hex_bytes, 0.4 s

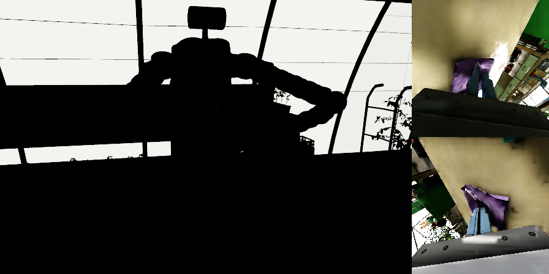R 168 430 1067, 31 73 -61, -12 67 74, 2. L 251 430 1072, -10 73 -68, 12 -66 -74, 9. Base. Camera 1282, 0 23 97, 100 -1 0

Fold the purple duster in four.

7E99617B9800800800FFF7EB6CC77F800800800F5E800800800
